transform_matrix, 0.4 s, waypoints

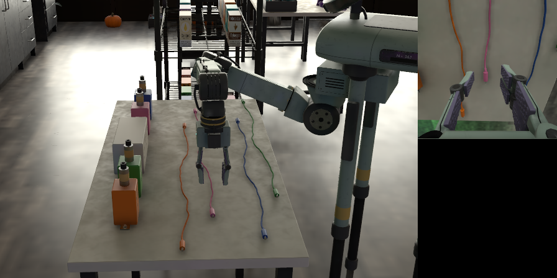R 386 437 96, -1 1 -100, -86 -51 1, 49. Base. Camera -204 1655 793, 41 -82 -40, -90 -44 0
matrix: 0.507 -0.862 -0.010 0.386 -0.862 -0.507 0.007 0.437 -0.012 0.005 -1.000 0.096; gripper: 0.049
base: 0.000 0.000 0.000

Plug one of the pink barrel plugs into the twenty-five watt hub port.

matrix: 0.507 -0.862 -0.011 0.379 -0.861 -0.508 0.017 0.459 -0.020 0.001 -1.000 0.077; gripper: 0.028
